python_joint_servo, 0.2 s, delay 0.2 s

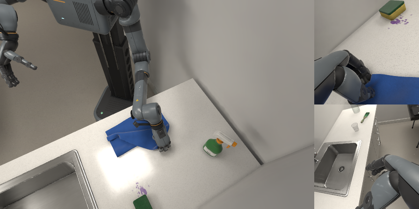R joints 45 62 -26 133 -123 90 -44, 476 -66 1264, 33 69 -65, 61 -68 -41, 96, tips 17 -13 122, 29 106 124, 6 107 125, -18 107 121. L joints 0 14 16 91 -7 -64 35, 493 517 928, 0 0 -100, -69 -73 0, 14, tips 17 -30 124, 25 -62 124, 6 -58 125, -13 -54 121. Torso joints 836. Camera 781 560 1890, -47 -11 -88, -28 96 3
right.servo_j([0.779, 1.085, -0.455, 2.318, -2.151, 1.575, -0.769])
right.gripper.move(0.096)
right.move_thumb(0.017, -0.013, 0.122)
right.move_index(0.029, 0.106, 0.124)
right.move_middle(0.006, 0.107, 0.125)
right.move_ring(-0.018, 0.107, 0.121)
left.servo_j([0.003, 0.239, 0.285, 1.589, -0.125, -1.110, 0.610])
left.gripper.move(0.014)
left.move_thumb(0.017, -0.030, 0.124)
left.move_index(0.025, -0.062, 0.124)
left.move_middle(0.006, -0.058, 0.125)
left.move_ring(-0.013, -0.054, 0.121)
torso.move(0.836)

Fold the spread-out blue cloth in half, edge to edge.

right.servo_j([0.784, 1.080, -0.459, 2.314, -2.154, 1.578, -0.769])
left.servo_j([-0.007, 0.232, 0.281, 1.594, -0.131, -1.104, 0.613])
left.gripper.move(0.000)
left.move_thumb(0.017, -0.040, 0.124)
left.move_index(0.025, -0.055, 0.125)
left.move_middle(0.006, -0.050, 0.124)
left.move_ring(-0.013, -0.048, 0.121)
